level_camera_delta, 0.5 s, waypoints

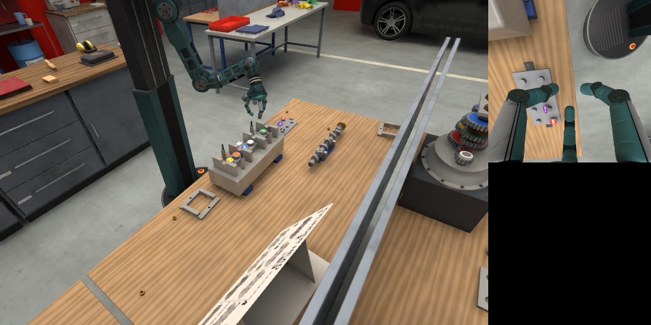R 29 697 1205, 0 100 0, -29 0 96, 41, tips 0 -29 153, 25 14 152, -25 15 152. Base. Camera 799, -4 65 76, 100 6 0

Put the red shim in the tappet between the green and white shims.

R500500500500500500499t500499500i500500500m500500500 B629504529
